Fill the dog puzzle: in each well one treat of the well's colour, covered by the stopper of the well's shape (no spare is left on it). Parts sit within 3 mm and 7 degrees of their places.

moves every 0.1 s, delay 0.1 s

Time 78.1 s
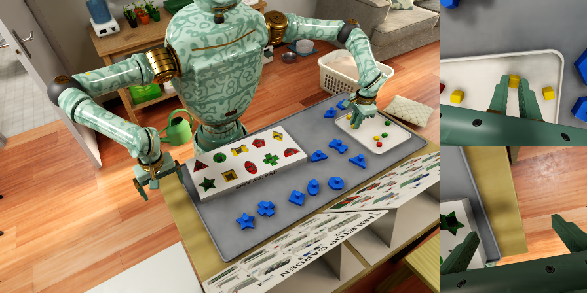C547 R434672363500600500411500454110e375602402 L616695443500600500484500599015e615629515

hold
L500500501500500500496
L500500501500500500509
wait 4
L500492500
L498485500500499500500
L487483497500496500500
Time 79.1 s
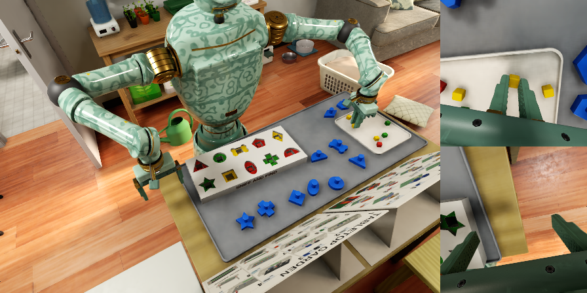C547 R434673363500600500411500454110e375602402 L616693443500600500484500599015e615629515

L474485494500493500500
L466489492500490500500
L462493492500486501500
L460495491500484501500
L460497491500483501500
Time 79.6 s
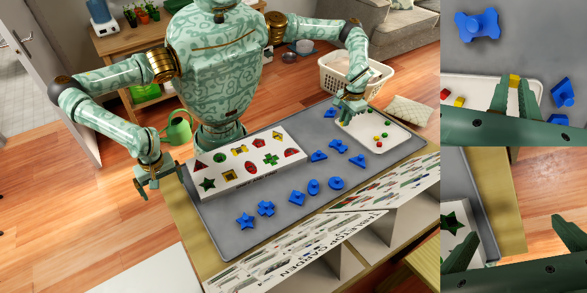C547 R434673363500600500411500454110e375602402 L600687440501600500465501594015e615627512

L460498491500482500500
L461499492501482500500
L461499491500482501500
L460499491500482501500
L460499491500482501500
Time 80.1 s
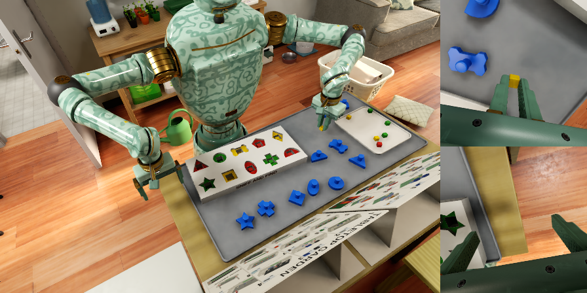C547 R434672363500600500411500454110e375602402 L576686434501600500433500575015e614628496

L460499491500482501500
L461499491500482500500
L461499491500482500500
L461499491500482501500
L461499492500482501500
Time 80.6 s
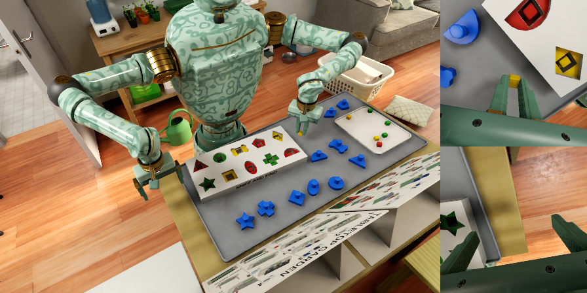C547 R434673363500600500411500454110e375602402 L554686429500600500412500547015e607627477

L461499492500482500500
L461499491500483500500
L460499491500482501500
L461499491500482501500
L461499491500482500500
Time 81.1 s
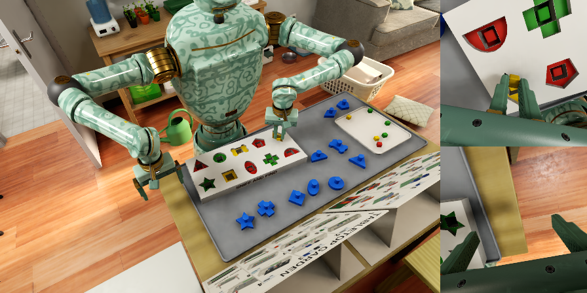C547 R434673363500600500411500454110e375602402 L534686424500600501402500518015e598624461

L461498491499483500500
L460499491499483501500
L461499491500482501500
L462499491500482500500
L463499492500483500500
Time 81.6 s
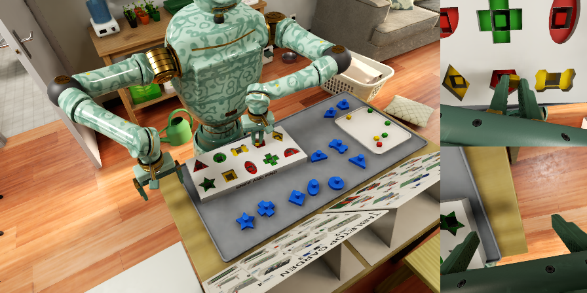C547 R434673363500600500411500454110e375602402 L512685419500600500401500484015e580620446

L468499493500486501500
L476499494499489501500e479500490
L484499497499493500500e486501494
L490499498500496500500
L495499499
